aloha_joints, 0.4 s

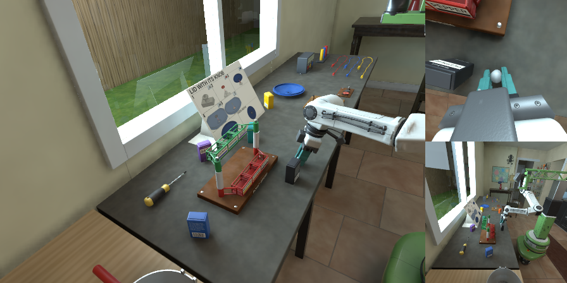R joints -113 65 108 117 -49 -74 -41, 606 271 30, 25 15 -96, 50 -87 0, 24. Torso joints 460. Base. Camera 302 997 622, 61 -58 -54, -73 -67 -10
[-1.978, 1.137, 1.885, 2.045, -0.852, -1.285, -0.708, 0.26, 0.460, 0.000, 0.000, 0.000]

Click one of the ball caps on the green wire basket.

[-1.858, 1.220, 1.715, 2.022, -1.005, -1.370, -0.690, 0.01, 0.460, 0.000, 0.000, 0.000]
